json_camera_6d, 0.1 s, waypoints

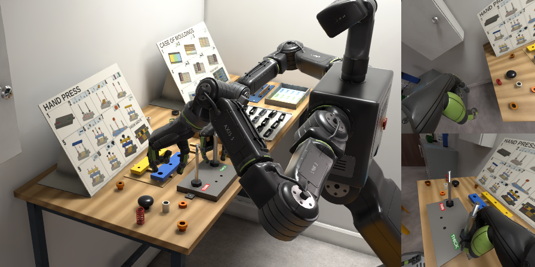R 45 77 1644, 11 99 4, -96 12 -26, 22, tips 14 21 124, 15 74 126, 7 43 68, -10 41 60, -22 40 54. L -77 80 1208, -2 90 44, 99 6 -8, 26, tips 15 -18 124, 15 -75 125, 6 -43 74, -10 -40 66, -22 -39 60. Base. Camera 828, 2 -90 -43
{"right": {"position": [0.045, 0.077, 1.644], "rotation": [0.262, 0.005, -0.965, -0.958, 0.118, -0.260], "gripper": 0.022, "thumb": [0.014, 0.021, 0.124], "index": [0.015, 0.074, 0.126], "middle": [0.007, 0.043, 0.068], "ring": [-0.010, 0.041, 0.060], "little": [-0.022, 0.040, 0.054]}, "left": {"position": [-0.077, 0.080, 1.208], "rotation": [0.102, -0.438, 0.893, 0.995, 0.062, -0.083], "gripper": 0.026, "thumb": [0.015, -0.018, 0.124], "index": [0.015, -0.075, 0.125], "middle": [0.006, -0.043, 0.074], "ring": [-0.010, -0.040, 0.066], "little": [-0.022, -0.039, 0.060]}, "base": [0.000, 0.000, 0.000]}

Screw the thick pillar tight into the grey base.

{"right": {"position": [0.043, 0.077, 1.644], "rotation": [0.533, -0.048, -0.845, -0.812, 0.249, -0.527], "gripper": 0.024, "thumb": [0.014, 0.020, 0.124], "index": [0.015, 0.074, 0.126], "middle": [0.006, 0.043, 0.073], "ring": [-0.010, 0.041, 0.063], "little": [-0.022, 0.039, 0.058]}, "left": {"position": [-0.077, 0.080, 1.209], "rotation": [0.102, -0.435, 0.894, 0.994, 0.066, -0.082], "gripper": 0.026, "thumb": [0.015, -0.018, 0.125], "index": [0.015, -0.076, 0.125], "middle": [0.006, -0.043, 0.075], "ring": [-0.010, -0.040, 0.066], "little": [-0.022, -0.039, 0.060]}, "base": [0.000, 0.000, 0.000]}
